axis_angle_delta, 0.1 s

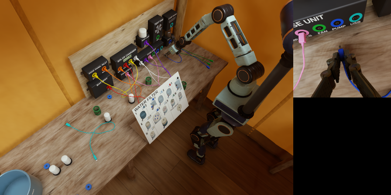R 671 -73 78, 54 0 -84, 0 -100 0, 12. Base. Camera -56 939 1229, 39 -41 -82, -72 -69 1

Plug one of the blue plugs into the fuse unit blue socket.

position: 2.9 0.3 -0.7; rotation: -0.75 -0.52 0.41 0.3; gripper: 0.0
base: 0.0 0.0 0.0
